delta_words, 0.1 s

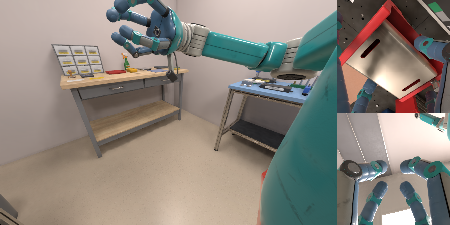R -74 -41 218, -68 -4 -73, 44 -82 -36, 26, tips 0 -20 123, 19 0 123, 0 20 123, -20 0 123. L -581 72 -672, 0 100 -2, -77 -1 -64, 66, tips 0 39 123, 75 0 122, 0 -40 123, -75 0 122. Base. Head -46 28. Camera 1117, 0 46 89, 100 0 0

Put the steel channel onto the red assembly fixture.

R open 1t500500499i500500500m500500500r499500500 L right 0 open 8t500504500i516500490m500495500r484500490 B500500500
